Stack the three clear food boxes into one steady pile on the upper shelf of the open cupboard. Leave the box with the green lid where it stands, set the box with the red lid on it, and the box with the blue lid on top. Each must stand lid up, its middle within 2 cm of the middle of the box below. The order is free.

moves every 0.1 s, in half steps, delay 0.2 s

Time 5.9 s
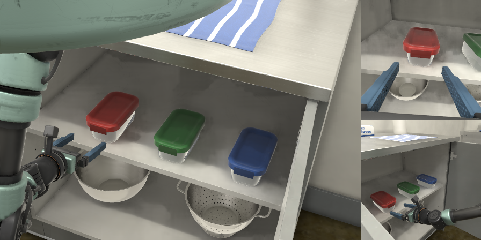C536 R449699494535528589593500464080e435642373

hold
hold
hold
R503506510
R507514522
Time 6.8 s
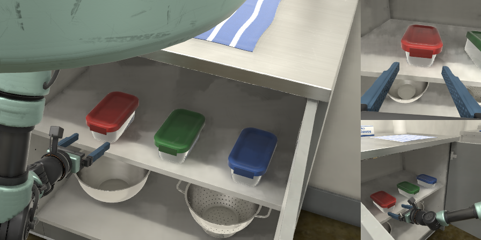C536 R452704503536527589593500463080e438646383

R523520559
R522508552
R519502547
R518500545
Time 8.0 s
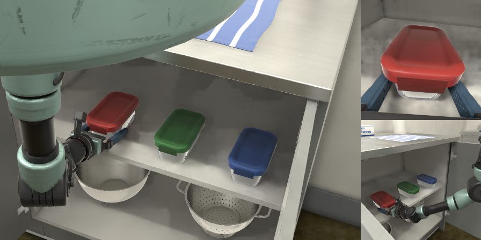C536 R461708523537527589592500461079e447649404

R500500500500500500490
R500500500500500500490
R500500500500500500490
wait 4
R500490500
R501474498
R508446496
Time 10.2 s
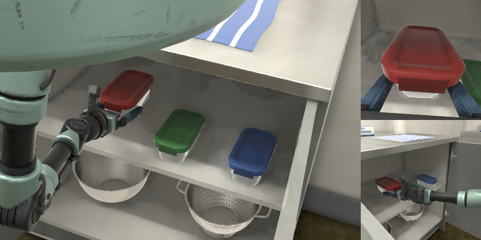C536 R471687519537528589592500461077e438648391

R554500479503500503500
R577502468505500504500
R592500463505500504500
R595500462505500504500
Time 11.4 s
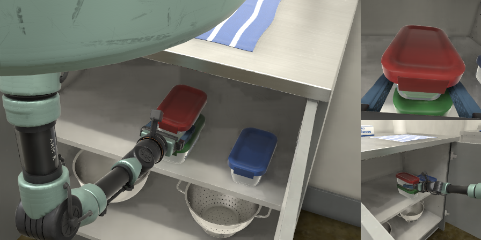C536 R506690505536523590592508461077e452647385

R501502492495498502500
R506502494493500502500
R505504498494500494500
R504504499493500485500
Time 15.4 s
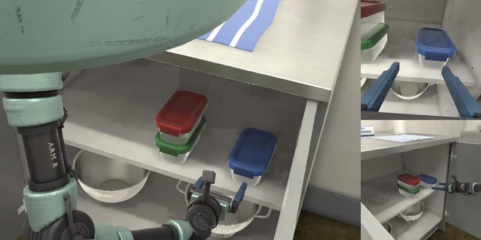C536 R541702461536527589593500462080e462642373

R513502494
hold
hold
hold
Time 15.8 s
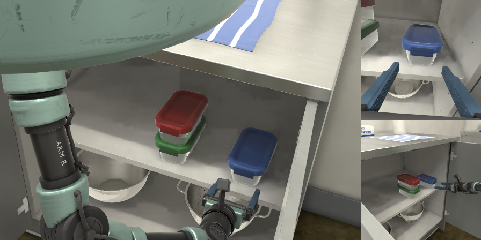C536 R543702460537527589592500462080e464643374

R504504508
R508510518
R514518533
R520524545
R521522554
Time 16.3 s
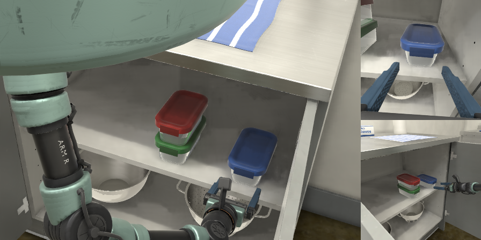C536 R545705466537527589592500462080e467644379

R521516554
R520510550
R520504545
R519500541
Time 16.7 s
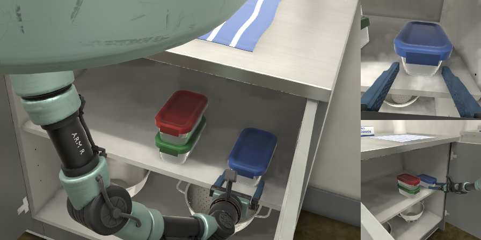C536 R549708476536527589593500462080e474645390

R516500538
R511500527
R507500515
R504500506
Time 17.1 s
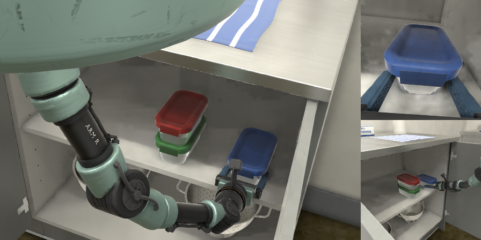C536 R552708484537527589592500462080e480643396

hold
hold
R500500500500500500460
R500500500500500500460
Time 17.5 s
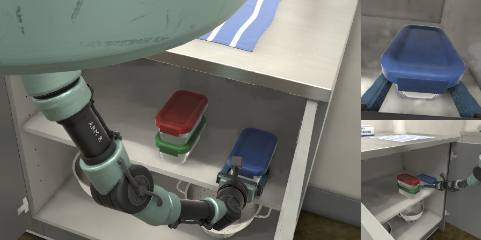C536 R553708485537527589592500462080e480643397

R500500500500500500490
R500500500500500500490
R500500500500500500490
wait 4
R500492500
R500480500
R500454500
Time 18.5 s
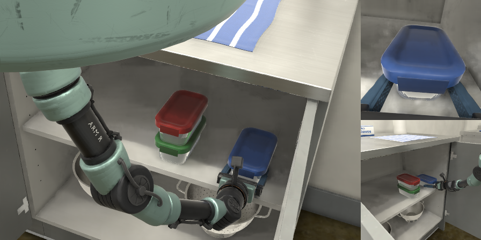C536 R553708485537528589592500462077e480643396

R500432500
R502418501e505486432
R497412501e522472427
R488410504
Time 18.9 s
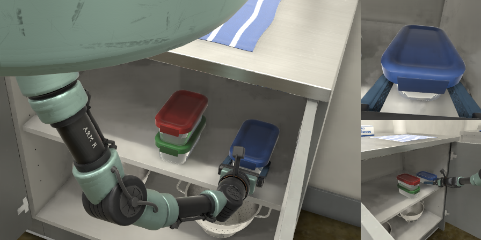C536 R553697485537528589592500461077e479642385

R477412511
R462422516
R455436518
R465460515
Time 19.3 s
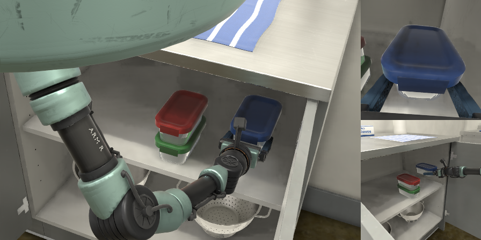C536 R550678486537528588592500461077e487632370

R480482510
R490494505
hold
hold
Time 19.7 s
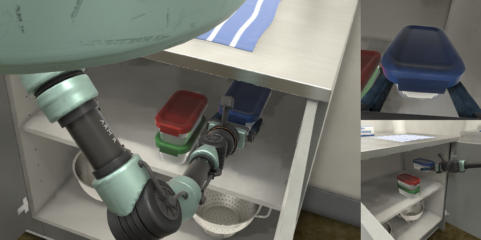C536 R543671489537528589592500462077e491627367

hold
R490500505
R474500512501500498500
R447500523500500494500
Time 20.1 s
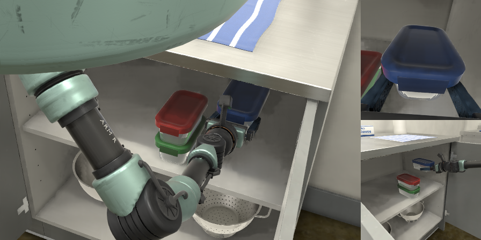C536 R542671489537528589592500462077e491627367

R422500534501502492500
R407500541501502492500
R404500542500500494500
R407502541500498494500
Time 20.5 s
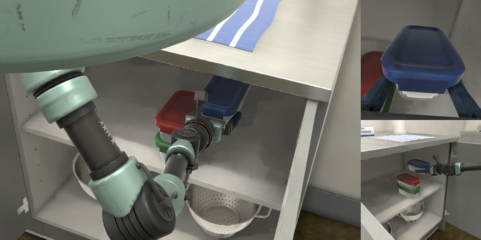C536 R527671496539525588592495460077e488630369

R417504536500500494500
R444510525501500496500
R473516511
R490516503
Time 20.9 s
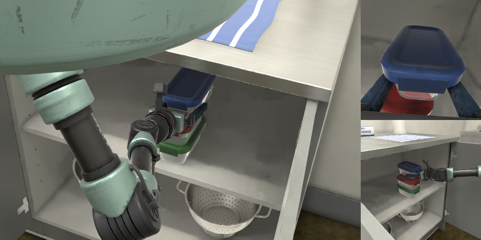C536 R510672503540524588591492460077e483636375

R496512501
R497508497498500499500
R496504494496500501500
R492502497495500502500
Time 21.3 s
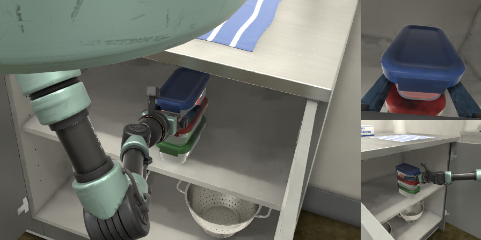C536 R508675503540524588592491461077e481638375

R493502502497500503500
R496504501501500509500
R498504499505500517500
R500504500504500512500
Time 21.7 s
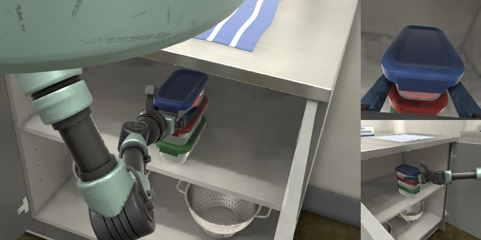C536 R507676503539527588592494461077e483637375

hold
hold
R500500500500500500510
hold
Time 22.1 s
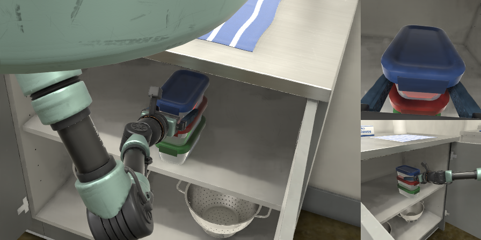C536 R507676503538528588592500461077e482637375

hold
R500500500
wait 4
R498500495
R496500488
R489498473
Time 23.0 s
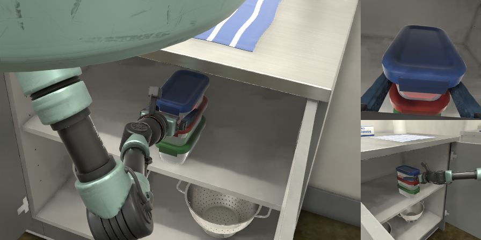C536 R506676503538528588592500461080e482637374

R480496455e495482460
R474494437
R468494429
R467494426
